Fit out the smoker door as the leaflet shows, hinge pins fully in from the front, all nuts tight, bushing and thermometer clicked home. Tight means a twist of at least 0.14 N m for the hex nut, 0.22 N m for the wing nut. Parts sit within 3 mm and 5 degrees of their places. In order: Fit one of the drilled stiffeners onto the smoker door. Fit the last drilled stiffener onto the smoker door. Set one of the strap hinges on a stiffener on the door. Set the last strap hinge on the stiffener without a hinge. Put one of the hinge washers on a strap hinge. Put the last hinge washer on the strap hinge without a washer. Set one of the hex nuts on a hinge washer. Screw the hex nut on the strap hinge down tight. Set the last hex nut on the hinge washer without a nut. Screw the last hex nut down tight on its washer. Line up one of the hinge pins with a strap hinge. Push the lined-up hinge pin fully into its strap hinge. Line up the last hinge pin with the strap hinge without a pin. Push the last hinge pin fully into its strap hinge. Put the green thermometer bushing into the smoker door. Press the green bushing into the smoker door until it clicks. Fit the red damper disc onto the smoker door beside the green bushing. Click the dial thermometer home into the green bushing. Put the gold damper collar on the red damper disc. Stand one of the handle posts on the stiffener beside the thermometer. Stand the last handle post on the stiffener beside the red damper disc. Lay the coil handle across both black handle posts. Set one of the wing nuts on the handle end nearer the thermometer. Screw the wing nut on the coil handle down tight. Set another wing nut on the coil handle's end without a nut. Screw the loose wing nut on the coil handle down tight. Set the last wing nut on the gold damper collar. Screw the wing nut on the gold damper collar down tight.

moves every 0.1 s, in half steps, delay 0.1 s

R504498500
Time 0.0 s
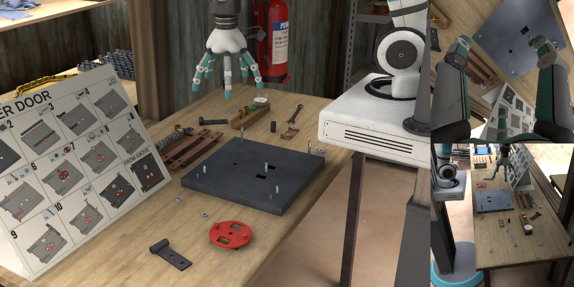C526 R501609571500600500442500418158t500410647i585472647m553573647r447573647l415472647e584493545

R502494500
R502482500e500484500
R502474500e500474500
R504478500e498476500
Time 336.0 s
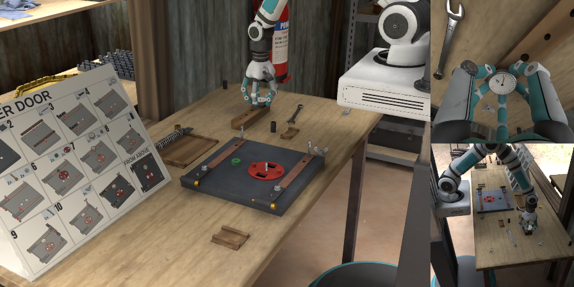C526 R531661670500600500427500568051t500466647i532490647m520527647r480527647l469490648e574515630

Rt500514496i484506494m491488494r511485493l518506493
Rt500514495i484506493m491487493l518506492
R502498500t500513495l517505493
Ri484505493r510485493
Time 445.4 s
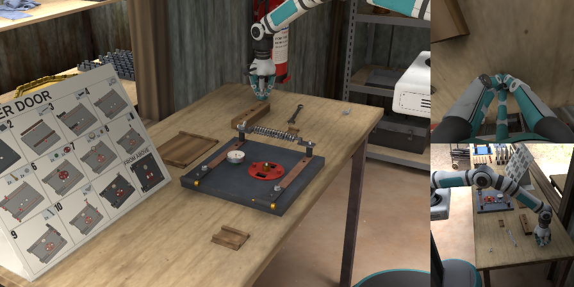C526 R536669703500600500514500599022t500490648i509499650m514520646r486519646l491499650e595556637

hold
Ri494501496l506501496
Rt500504498
hold
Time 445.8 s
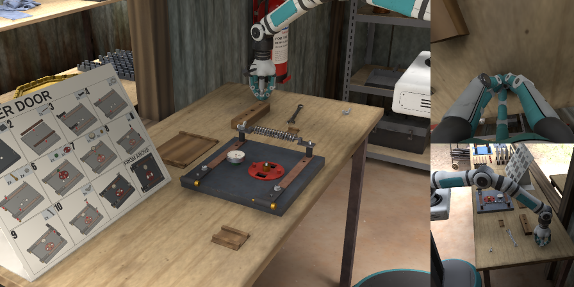C526 R536670703500600500514500599020t500491647i509499648m513519646r487518646l491499648e595556637

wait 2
Rl506501497
Ri494501497
Rt500503498
Rl505501497
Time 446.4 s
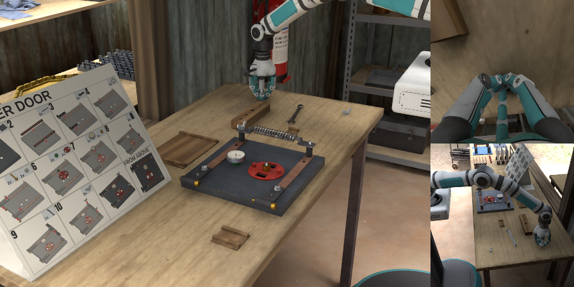C526 R536670703500600500514500599020t500491647i509499647m513519646r487518646l491499647e595556637

Ri495502497
hold
hold
hold
hold
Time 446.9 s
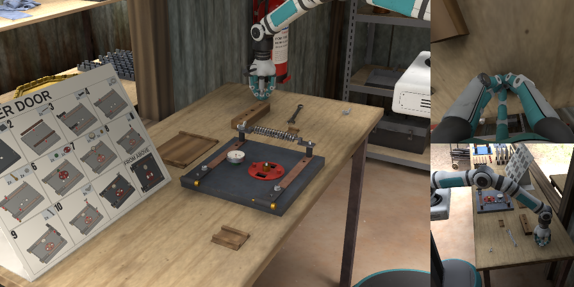C526 R536670703500600500514500599020t500491646i510499647m513519646r487518646l490500647e595556637

hold
hold
Rl505502497
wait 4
Ri495502497
hold
Rt500502498
hold
Ri496502497
hold
hold
hold
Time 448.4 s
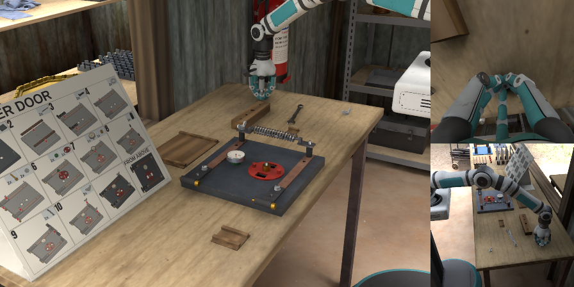C526 R536670703500600500514500599020t500491646i510499647m513519646r487518646l490499647e595556637

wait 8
R502486498
R502472498502498500500
R502452498502494500500
R503438492500486500500
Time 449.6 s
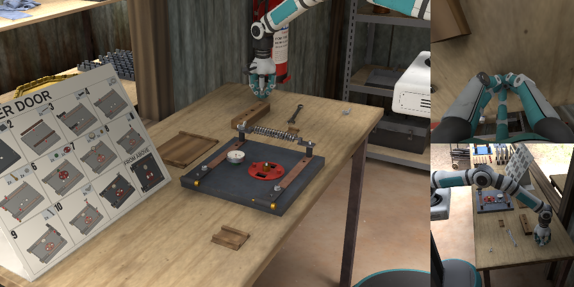C526 R536667702500600500513500599020t500491646i510499647m513519646r487518646l491499647e595553637

R508440457498462500500
R515450417500438500500
R522466387500430500500
R525482374500432500500
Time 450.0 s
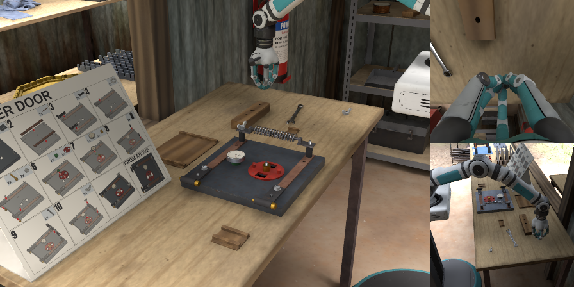C526 R537656694500600501486499599020t500491646i510499647m513519646r487518646l491499647e597538631

R525492370500434500500
R525492370498434498500
R525492370498432498500
R525492370498432498500
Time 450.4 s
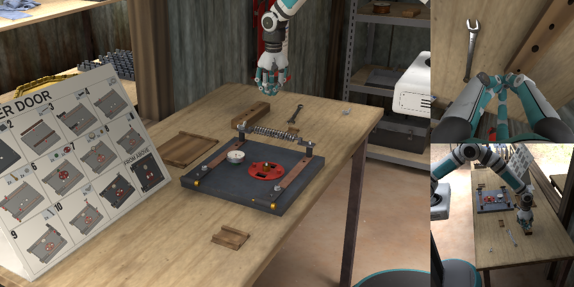C526 R542653666499600501440499580020t500491646i510499647m513519646r487518646l491499647e600520618

R525492370498434500500
R525492370498434500500
R525492370500434500500
R525492372500434500500
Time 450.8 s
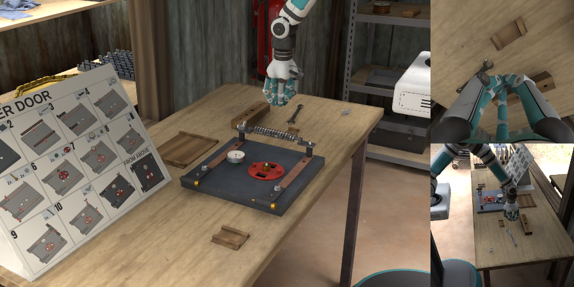C526 R548652637499600501408499540020t500491646i510499647m513519646r487518646l491499647e603509604

R527490372498432498500
R527490372498432498500
R525492372498434500500
R525492372498434500500
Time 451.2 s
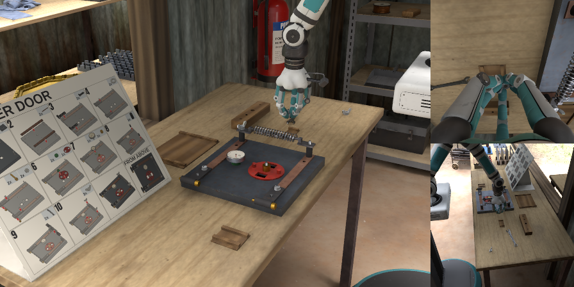C526 R553650609500600501401500490020t500491646i510499647m513519646r487518646l491499647e606502590

R525492374498434500500
R525492378498436500500
R521492395498446500500
R515494419498458500500
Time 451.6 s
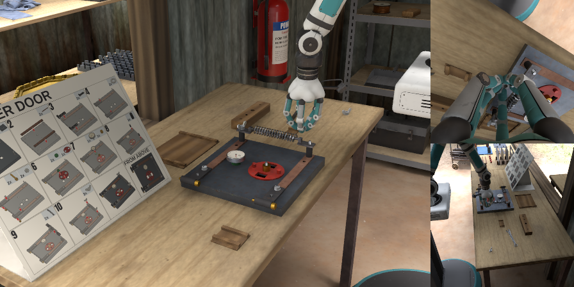C526 R558649582500600501417500444020t500491646i510499647m513519646r487518646l491499647e610498577

R511502447498474500500
R507508468498484500500
R503506486
R502500496500498500500
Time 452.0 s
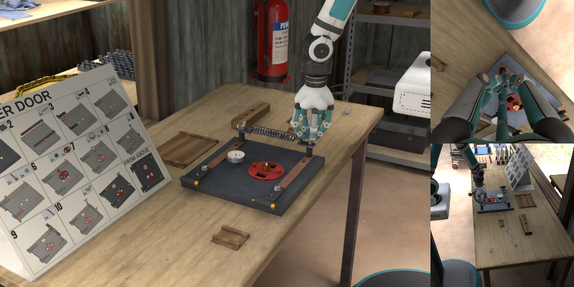C526 R560649568499600501433500426020t500491646i510499647m513519646r487518646l491499647e611497571

hold
hold
hold
hold
hold
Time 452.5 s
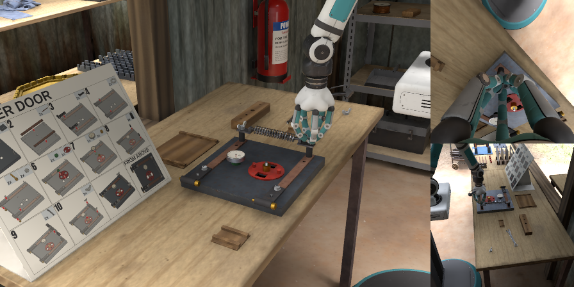C526 R560649568500600501434500425020t500491646i510499647m513519646r487518646l491499647e610497570

R502500502
hold
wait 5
R505490510i495502497
R507486517498500500500
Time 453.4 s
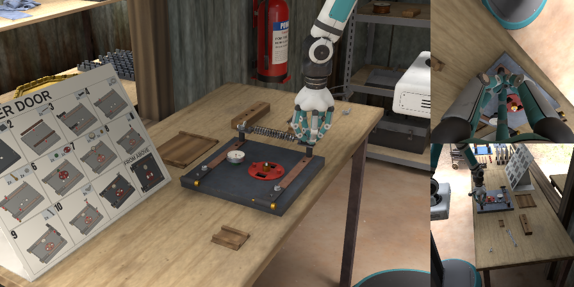C526 R560649568500600501433500425020t500491646i510499647m513519646r487518646l491499647e610497570

R505492514
R501502508
hold
hold
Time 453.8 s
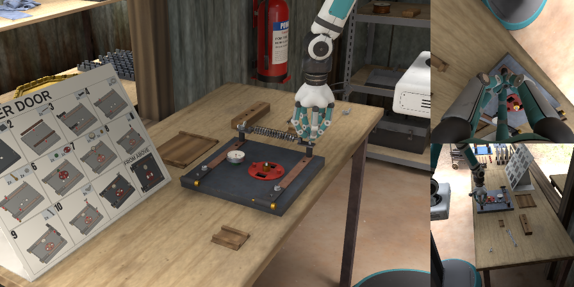C526 R561648571500600500433500425020t500491646i510499647m513519646r487518646l491499647e611497572

hold
hold
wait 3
R504502500
R504504500500500498500
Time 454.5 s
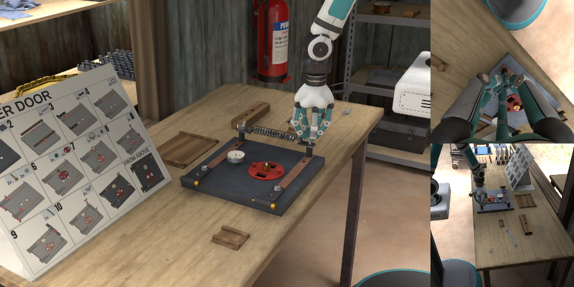C526 R561649571500600500433500425020t500491646i510499647m513519646r487518646l491499647e611497572

R504506500
R502504502
R502504502
R502504500
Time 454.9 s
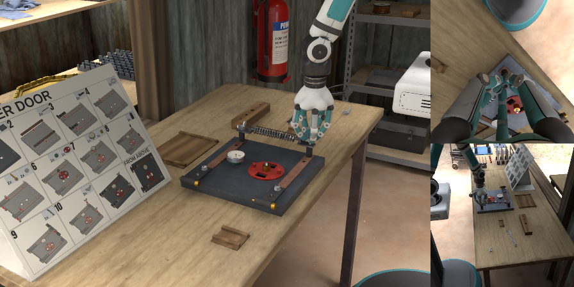C526 R561650571501600500434501425020t500491646i510499647m513519646r487518646l491499647e610498572

R504504500
R504502500
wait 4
R504500500
hold
hold
hold
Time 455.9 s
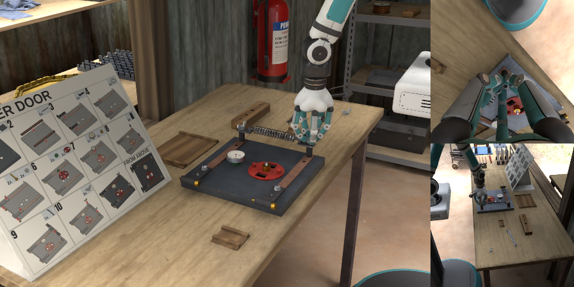C526 R561651570501600500433500425020t500491646i510499647m513520646r487518646l490500647e609498572

Rt500496500i503500499m501499499r499500499l498499499
Rt500480502i519495502m507507500r493508501l482494501
R504496500t500467501i531491501m512514500r489515501l469490500
R504484502t500470500i530490501m512515501r489515501l470490500
R502472500500504502500m508510500r489514500
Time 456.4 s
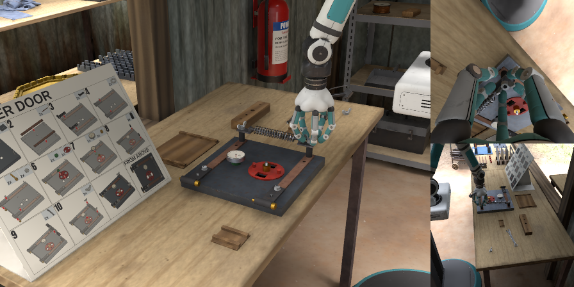C526 R561651570501600500433501425050t500467647i529494648m520528646r482527646l472493647e609498572

R505468488500524502500i509495499r494507500l491496499
R510472475500548500500t500499500r498502500
R513478467500564500500i500498499
R513484465500570500500l500499500
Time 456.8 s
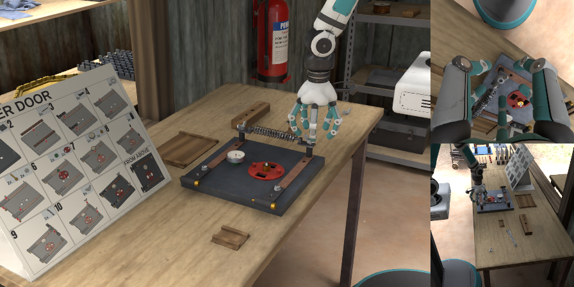C526 R562645567500600500417500444071t500456646i542488647m525535646r474536646l458488646e615495571

R513486465500572500500
R513488465500570500500t500501500i499499500l501499500
R510496473500554500500
R507504485500534500500i499500500
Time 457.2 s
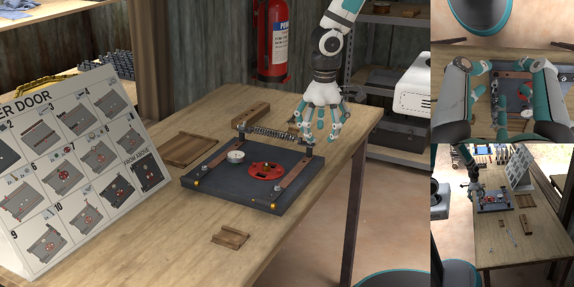C526 R565642559500600501400500492070t500457646i541487647m526535646r474535647l459487646e619493568

R504504494498516500500
hold
hold
R502498500500500502500
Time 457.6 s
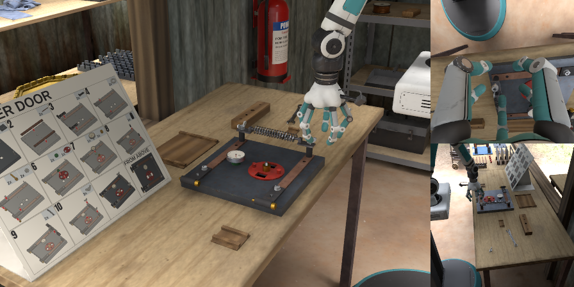C526 R565643558501600500400501503070t500457646i541487647m526535646r474535647l459487646e618494567

hold
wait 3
R502498502
R500498502
hold
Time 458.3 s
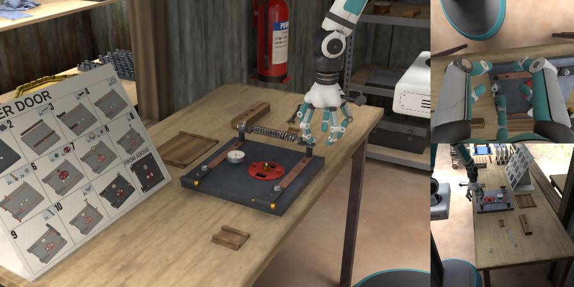C526 R565643558500600500400500503070t500457646i541487647m526535646r474535647l459487646e618494567

hold
hold
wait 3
R502512502
R500526502
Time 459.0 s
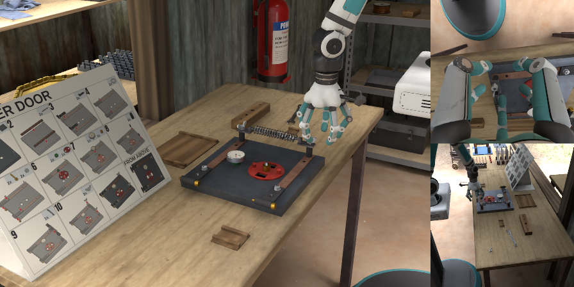C526 R565643558500600500400500503070t500457646i541487647m526535646r474535647l459487646e618494567

R500528502
R500522504
R492512517500500500500
R489502533
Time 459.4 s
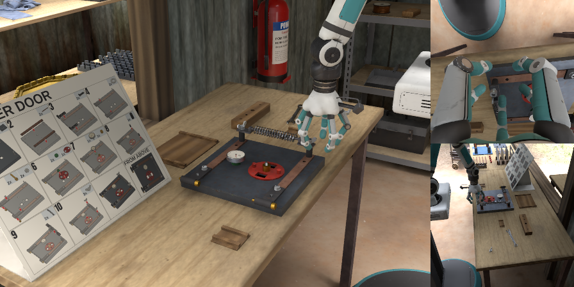C526 R564649558500600500400500503070t500457646i541487647m526535646r474535647l459487646e613496566

R501498540
R519498540
R534498529
R545498514
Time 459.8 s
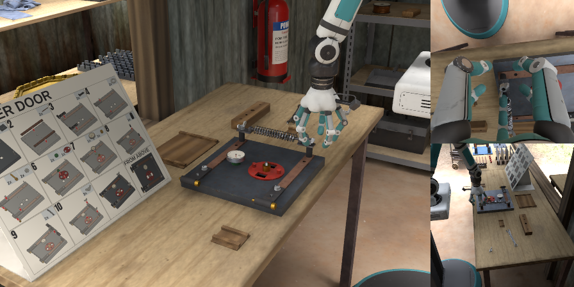C526 R565649566500600500400500503070t500457646i541487647m526535646r477537647l459487646e612496570

R547500496r498497500
R542500478
R527500464r500495499
R510498457r502495499
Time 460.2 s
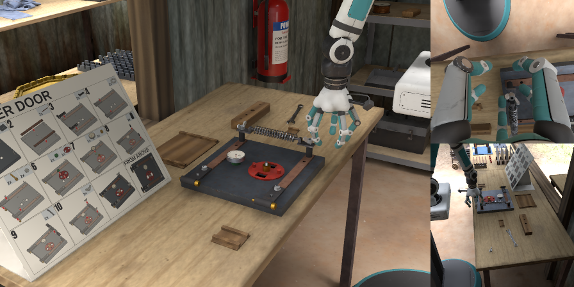C526 R574649564500600500400500503072t500457646i541487647m526535646r472537647l459487646e616494569

R489498459
R473498466r504498499
R461500483
R456500500r504501500
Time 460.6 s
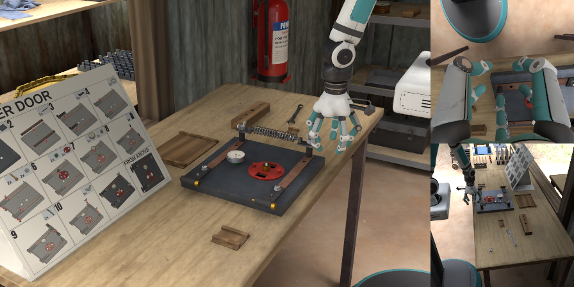C526 R570649556500600501400500503068t500457646i541487647m526535646r473530646l459487646e616495565

R462500521r503503501
R471500534r502506501
R488500543r500508502
R506500545r498509502
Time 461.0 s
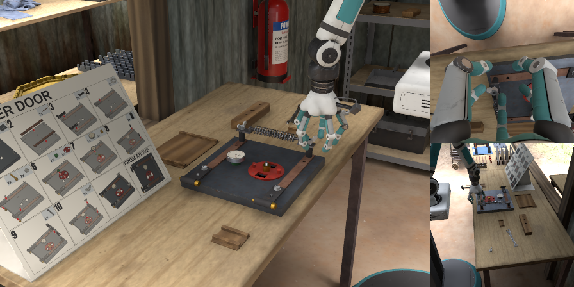C526 R563649560500600500400500503065t500457646i541487647m526535646r479530645l459487646e612497567

R527500538r495508502
R540500528r494505502
R545498508r495503501
R547498490
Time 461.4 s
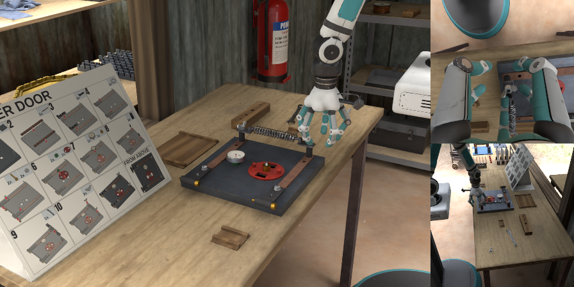C526 R568649567500600500400500503073t500457646i541487647m526535646r477541647l459487646e613496570

R537500471r498496500
R524500460r500493499
R504498456r501490499
R485498461r504490498
